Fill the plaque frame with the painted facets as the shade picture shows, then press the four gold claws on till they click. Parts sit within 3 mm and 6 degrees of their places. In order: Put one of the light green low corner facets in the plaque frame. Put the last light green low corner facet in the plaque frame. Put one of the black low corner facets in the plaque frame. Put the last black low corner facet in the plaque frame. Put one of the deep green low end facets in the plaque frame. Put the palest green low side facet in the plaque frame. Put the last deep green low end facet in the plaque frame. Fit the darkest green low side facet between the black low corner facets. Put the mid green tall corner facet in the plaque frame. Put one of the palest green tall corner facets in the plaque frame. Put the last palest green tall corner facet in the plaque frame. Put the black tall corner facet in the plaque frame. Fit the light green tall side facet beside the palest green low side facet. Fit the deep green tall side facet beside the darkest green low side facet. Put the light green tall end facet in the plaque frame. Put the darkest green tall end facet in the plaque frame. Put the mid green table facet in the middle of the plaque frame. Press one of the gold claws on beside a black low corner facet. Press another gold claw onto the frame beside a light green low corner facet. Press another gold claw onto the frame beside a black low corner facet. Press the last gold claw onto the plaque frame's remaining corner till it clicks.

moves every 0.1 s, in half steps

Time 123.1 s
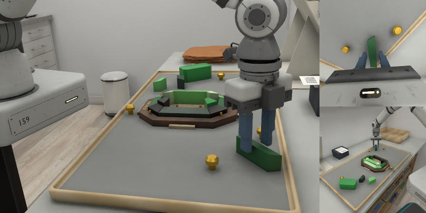C520 R535578388500600500590500544036e467465421

hold
R500500500
hold
hold
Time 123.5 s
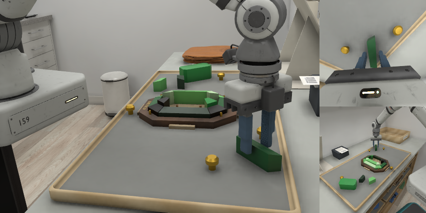C520 R535578388500600500590500544036e467465420

R500500500500500500464
hold
hold
hold
R498498501
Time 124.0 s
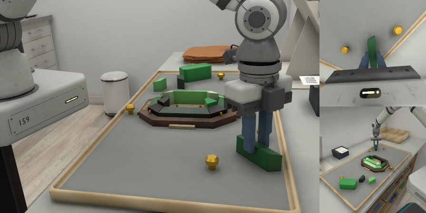C520 R535579388500600500590500544022e467466420

hold
R500488500
R500468500
R499446504500504500500
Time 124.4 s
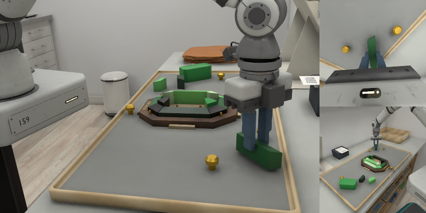C520 R535576388500600500590500544021e466464421

R493430512500512500500
R485434529500532500500
R475450548500558500500
R467472564500578500500
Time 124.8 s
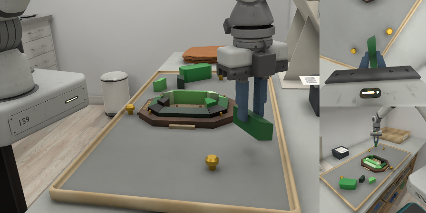C520 R533564393500600500597500523021e460456426

R464488574500588500500
R462496576502590499500
R460500577502592501500
R462500576502592501500
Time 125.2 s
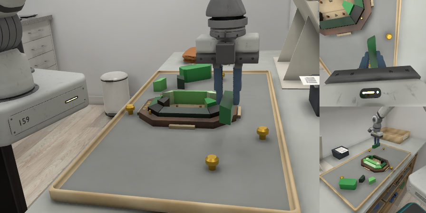C520 R526562406501600500596499470021e455448433

R462500576500592500500
R462498576500592500500
R460498577500594500500
R462500576502594501500
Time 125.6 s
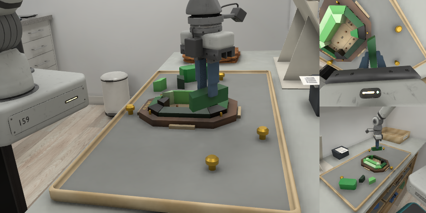C520 R518562421500600499559499419021e449442441

R462500576502592501500
R465502571502588499500
R466504567500580500500
R474508552500562500500
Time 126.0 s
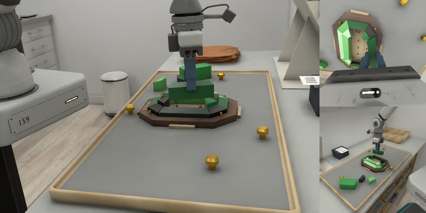C520 R509563437500600500494500400021e445438448

R484510533502540499500
R493508514502520499500
R497506505
hold
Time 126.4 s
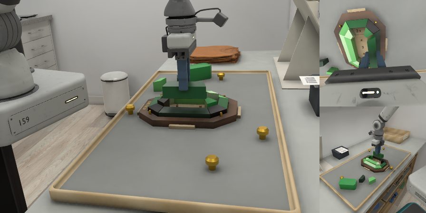C520 R507564442500600500475500403021e444437449

R500502500
hold
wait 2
R500510500496500501500
R500520500495500503500
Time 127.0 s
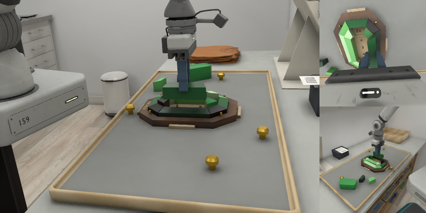C520 R507565442500600499476499403021e445438450

R502524506
R502520508498500501500
R502524506
R501528502
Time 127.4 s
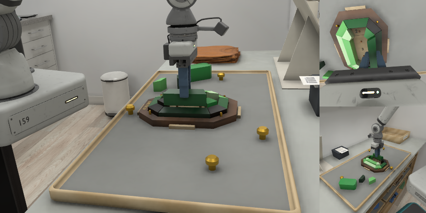C520 R507569443499600497476497403021e449440450

R499528498
R499520498
R499514498
R499510498
